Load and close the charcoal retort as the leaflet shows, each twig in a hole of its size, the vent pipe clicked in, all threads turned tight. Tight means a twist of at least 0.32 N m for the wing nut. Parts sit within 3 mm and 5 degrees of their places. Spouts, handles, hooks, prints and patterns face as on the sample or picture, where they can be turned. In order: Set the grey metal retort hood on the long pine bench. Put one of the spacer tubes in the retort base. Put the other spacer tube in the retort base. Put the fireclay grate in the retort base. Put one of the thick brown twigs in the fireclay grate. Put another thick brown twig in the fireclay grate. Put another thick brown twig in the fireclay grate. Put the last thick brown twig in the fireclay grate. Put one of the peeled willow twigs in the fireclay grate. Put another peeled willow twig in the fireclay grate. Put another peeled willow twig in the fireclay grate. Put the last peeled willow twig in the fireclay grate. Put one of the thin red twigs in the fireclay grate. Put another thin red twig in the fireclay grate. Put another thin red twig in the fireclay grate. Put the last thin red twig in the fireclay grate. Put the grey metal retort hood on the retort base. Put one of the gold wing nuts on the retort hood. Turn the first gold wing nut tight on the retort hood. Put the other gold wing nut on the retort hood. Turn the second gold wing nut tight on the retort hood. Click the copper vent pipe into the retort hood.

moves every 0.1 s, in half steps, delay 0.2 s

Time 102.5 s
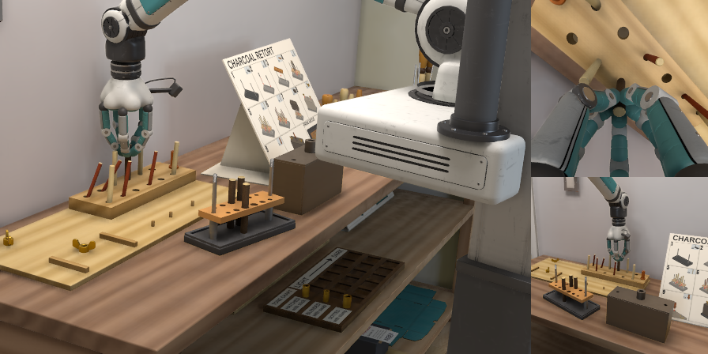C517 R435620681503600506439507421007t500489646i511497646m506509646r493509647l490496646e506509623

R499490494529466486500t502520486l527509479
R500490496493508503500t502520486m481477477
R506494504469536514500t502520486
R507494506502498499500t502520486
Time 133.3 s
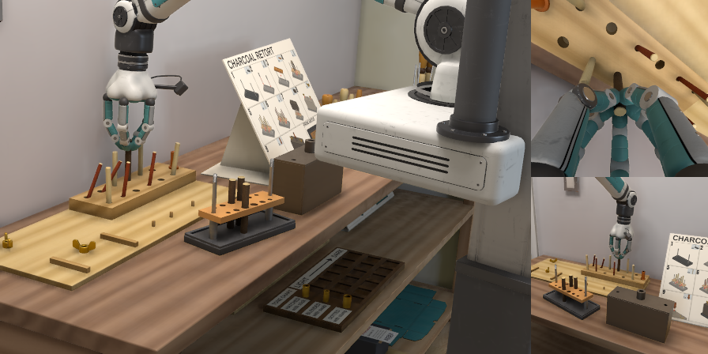C517 R436617682499600497432497427007t500489646i510496646m507509646r494509647l489497646e508509625

R506494508484518508500t502520486r521476476
R502492499528466485500t502520487
R498490490520478491500t502520487
R504490498475530514500t502520487
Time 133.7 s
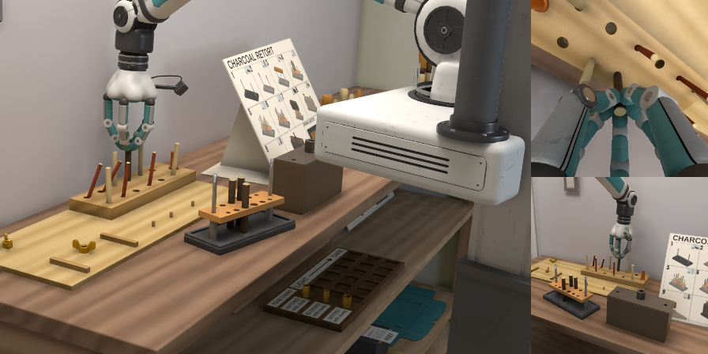C517 R436617682498600496430496429007t500489646i510496646m507509646r494509647l489497646e509509626

R508494507476526511500t502520486
R503494501521474488500t502520487i469509474
R498492492525470488500t502520486m481478478r520475475l528508478
R501490497485518509500t502520487l528509478
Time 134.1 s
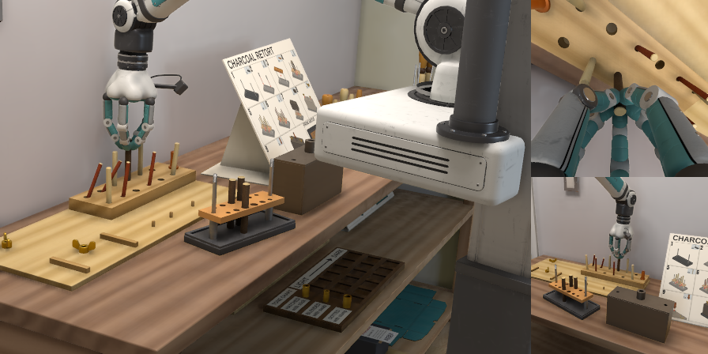C517 R436617682498600495429495430007t500489646i510496646m507509646r494509647l489497646e509509626

R507492506473532513500t502520486m483477479l528510478
R505494502510486493500t502520487
R499492494529466486500t502520486m481478478
R500490496494508505500t502520487l528509478
